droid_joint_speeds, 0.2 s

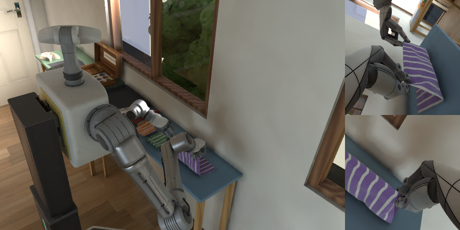R joints 13 35 -45 124 -1 -73 51, 541 -154 116, 17 3 -99, 97 17 17, 0, tips 17 43 135, 27 54 136, 8 54 137, -11 47 60. L joints 10 29 -37 121 41 -45 -42, 539 49 114, 52 -25 -82, -9 94 -34, 0, tips 17 -44 134, 27 -56 136, 6 -50 134, -11 -46 60. Torso joints 812. Base. Camera -281 -977 1137, 52 65 -56, 79 -61 3

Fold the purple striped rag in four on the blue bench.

[-0.22, -0.01, -0.08, 0.03, -0.23, 0.11, 0.04, 1.00, 0.000, 0.000, 0.000, 0.000, 0.000, 0.000, 0.000, 0.000, 0.000, 0.000, 0.000, 0.000, -0.24, -0.05, -0.02, 0.05, -0.10, 0.06, -0.13, 1.00, 0.000, 0.000, 0.000, 0.000, 0.000, 0.000, 0.000, 0.000, 0.000, 0.000, 0.000, 0.000, 0.000, 0.000, 0.000, 0.00]
